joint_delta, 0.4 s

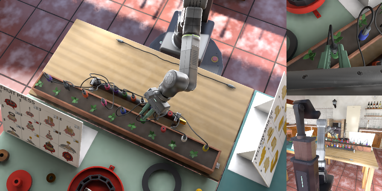R joints -14 28 76 -43 52 69, 691 -13 171, 58 -41 -71, -57 -82 0, 14. Torso joints 216. Base. Camera 1107 189 1519, -34 -16 -92, -36 93 -3

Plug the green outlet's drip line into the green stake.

R500503503502497501486
